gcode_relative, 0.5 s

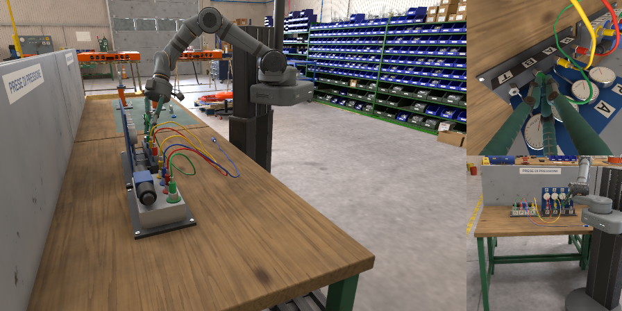R -171 -583 117, 22 -53 -82, 95 -6 30, 11. Base. Camera 718 -1232 432, -57 74 -36, 80 61 -1

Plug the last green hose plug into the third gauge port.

G91 G1 X-0.3 Y0.7 Z0.3 A0.0 B0.0 C0.0 S24.7
